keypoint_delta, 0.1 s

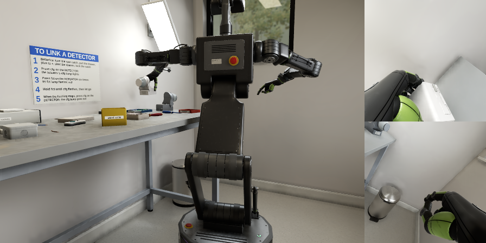R 609 42 1848, -21 96 20, -69 -29 66, 0, tips 33 78 94, 28 110 122, 6 40 64, -10 37 59, -22 37 54. L -239 -18 1927, -13 97 -19, 83 0 -56, 75, tips 16 -3 125, 22 -94 126, 4 -93 126, -12 -93 122, -27 -93 108. Base. Camera 988, 0 12 99, 100 1 0

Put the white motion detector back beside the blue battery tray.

R500500500500499499500499499t500500500i500500500m500500500r500500500l500500500 L499510499487499508511499492t501456493i500520501m500515499r500506500l499501500 B500500500
